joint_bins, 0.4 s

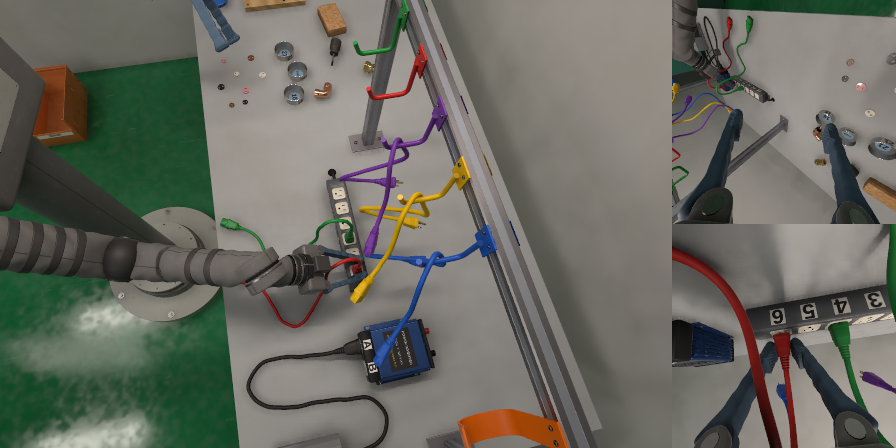R joints 32 -3 12 81 29 -70 -2, 776 -261 68, 81 12 -58, -14 99 0, 21. L joints 61 83 -60 126 -98 57 -148, 490 265 232, 44 -55 -71, 1 79 -61, 124. Camera 685 -451 910, 5 34 -94, 100 -6 3

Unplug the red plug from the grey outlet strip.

135 128 128 122 127 120 132 1 128 128 128 128 128 128 128 255
